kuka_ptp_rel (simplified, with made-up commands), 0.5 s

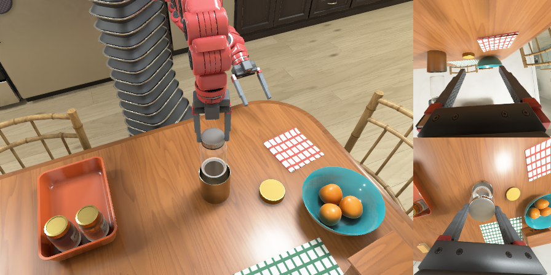R joints 18 35 18 1 -8 -35 10, 534 -595 1013, 0 0 -100, 91 42 0, 59. L joints -20 3 -29 24 -23 -17 -41, 559 -264 884, 63 -61 -48, 70 72 0, 80. Torso joints 684. Camera 752 -1083 1588, -30 61 -73, 92 40 -4

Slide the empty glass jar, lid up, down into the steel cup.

R: PTP_REL {A1 -3.20, A2 -0.80, A3 2.15, A4 -0.74, A5 0.86, A6 1.80, A7 -0.41}
R: GRIP(49.7)
